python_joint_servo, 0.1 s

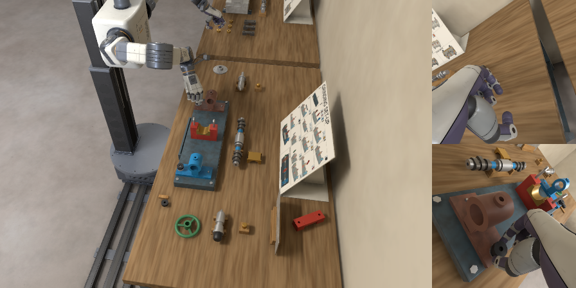R joints 116 35 -131 132 -109 90 -27, 425 -221 67, 0 0 -100, 52 -85 0, 11, tips 15 27 125, 16 63 126, 7 45 69, -10 42 61, -21 41 56. L joints 120 85 -119 138 57 -78 76, 430 342 131, 0 -1 -100, -94 -34 0, 19, tips 17 -23 107, 17 -71 108, 6 -43 75, -10 -40 66, -21 -39 59. Torso joints 638. Base. Camera 690 -1462 1145, -10 67 -74, 99 14 0
right.servo_j([2.026, 0.617, -2.283, 2.305, -1.898, 1.577, -0.467])
right.gripper.move(0.011)
right.move_thumb(0.015, 0.027, 0.125)
right.move_index(0.016, 0.063, 0.126)
right.move_middle(0.007, 0.045, 0.069)
right.move_ring(-0.010, 0.042, 0.061)
right.move_little(-0.021, 0.041, 0.056)
left.servo_j([2.095, 1.486, -2.081, 2.407, 0.990, -1.363, 1.334])
left.gripper.move(0.019)
left.move_thumb(0.017, -0.023, 0.107)
left.move_index(0.017, -0.071, 0.108)
left.move_middle(0.006, -0.043, 0.075)
left.move_ring(-0.010, -0.040, 0.066)
left.move_little(-0.021, -0.039, 0.059)
torso.move(0.638)
base.move(0.000, 0.000, 0.000)

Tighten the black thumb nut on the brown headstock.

right.servo_j([2.027, 0.616, -2.281, 2.303, -1.895, 1.577, -0.468])
right.gripper.move(0.014)
right.move_thumb(0.016, 0.024, 0.124)
right.move_index(0.016, 0.067, 0.126)
left.servo_j([2.095, 1.486, -2.081, 2.406, 0.989, -1.363, 1.334])
left.move_middle(0.006, -0.043, 0.074)
left.move_ring(-0.010, -0.040, 0.065)
